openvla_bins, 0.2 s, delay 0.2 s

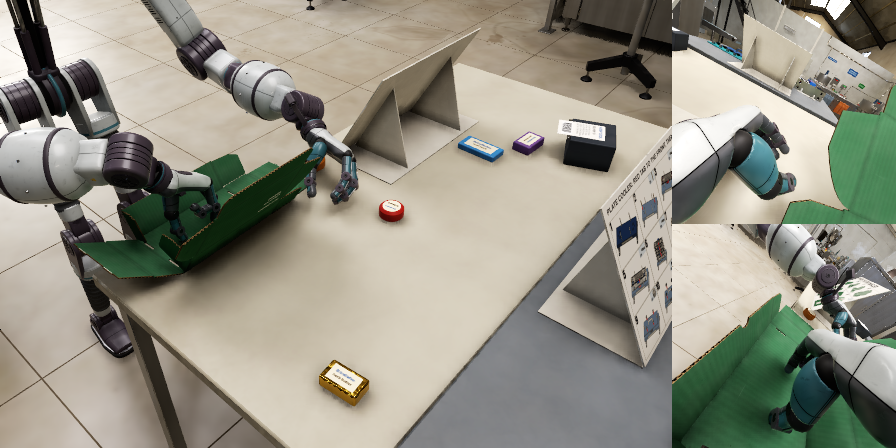R -304 2 1257, 10 82 57, 63 -49 60, 44, tips 20 13 153, 21 102 154, 9 54 93. L -26 -74 1304, -23 92 -32, -96 -16 24, 35, tips 22 -30 153, 30 -86 155, 6 -86 154. Base. Camera 1618, 0 -77 -63

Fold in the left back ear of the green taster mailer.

128 128 128 128 128 128 95 129 128 128 128 128 129 128 128 128 128 128 128 128 128 128 75 128 128 128 128 128 128 128 128 128 128 128 128
